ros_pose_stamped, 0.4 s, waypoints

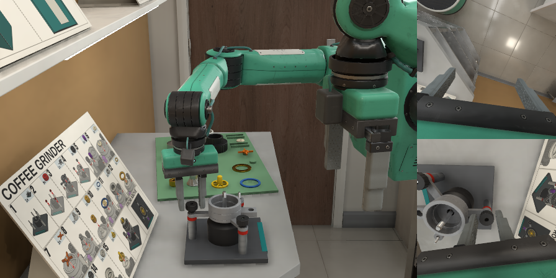R 597 158 979, -1 -1 -100, 100 6 -1, 33. L 430 559 1201, 0 0 -100, 0 100 0, 110. Camera 674 1087 1457, -12 -93 -34, -99 13 -3
right_pose: {position: {x: 0.5966, y: 0.1577, z: 0.9788}, orientation: {x: 0.685, y: 0.729, z: -0.005, w: 0.000}}
right_gripper: {position: 0.0329}
left_pose: {position: {x: 0.4300, y: 0.5589, z: 1.2010}, orientation: {x: 0.000, y: 1.000, z: 0.002, w: 0.000}}
left_gripper: {position: 0.1100}

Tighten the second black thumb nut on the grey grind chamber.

right_pose: {position: {x: 0.5968, y: 0.1571, z: 0.9787}, orientation: {x: 0.263, y: 0.965, z: -0.006, w: -0.002}}
left_pose: {position: {x: 0.4299, y: 0.5588, z: 1.2009}, orientation: {x: 0.000, y: 1.000, z: 0.002, w: 0.000}}
